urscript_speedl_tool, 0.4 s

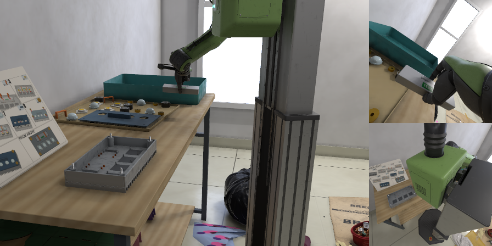R -10 336 1690, 1 93 37, 15 -37 92, 22, tips 14 21 124, 16 70 125, 6 45 62, -10 43 56. Base. Camera 461, 0 28 96, 100 -2 0

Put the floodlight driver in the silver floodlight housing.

speedl(in_tool([0.000, 0.000, 0.000, 0.00, 0.00, 0.00]), a=5)
rq_move(237)
set_thumb([0.000, 0.000, 0.000])
set_index([0.000, 0.000, 0.000])
set_middle([0.000, 0.000, 0.000])
set_ring([0.000, 0.000, 0.000])
set_base([0.000, 0.000, 0.120])
